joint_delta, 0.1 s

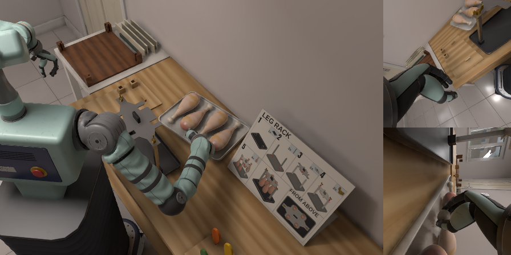R joints -23 40 13 96 102 -39 -97, 344 -486 38, 59 -30 -75, 59 80 13, 21, tips 13 22 104, 18 56 105, 3 55 105. L joints 115 60 -108 116 116 -59 49, 404 115 299, -26 22 -94, -72 61 34, 19, tips 12 -24 105, 18 -55 105, 3 -55 106. Torso joints 350. Base. Camera -610 -553 1262, 63 6 -77, 9 -100 0

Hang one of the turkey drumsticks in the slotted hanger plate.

R509613478519512456690485t502524491i499483494m500493497 L500500500500500500500499t500499500i500500500 B500500500
